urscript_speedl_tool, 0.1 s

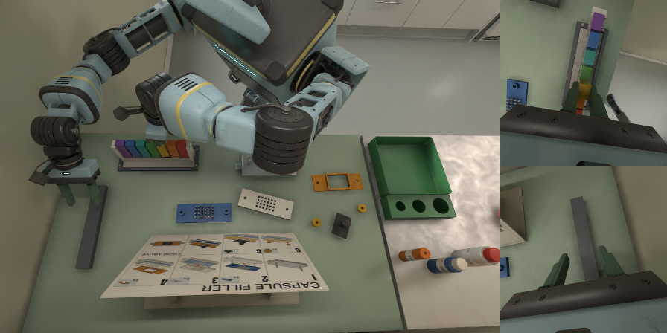R -417 709 204, 0 84 -55, -100 -2 -4, 56. L -230 667 380, -25 97 -1, -2 0 100, 19. Base. Camera 799, 5 91 41, 100 -6 0

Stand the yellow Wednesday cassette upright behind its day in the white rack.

speedl(in_tool([0.000, 0.000, 0.000, 0.00, 0.00, 0.00]), a=5) # right
rq_move(125) # right
speedl(in_tool([-0.006, 0.000, 0.019, 0.00, 0.00, 0.00]), a=5) # left
rq_move(222) # left
set_base([0.000, 0.000, 0.00])
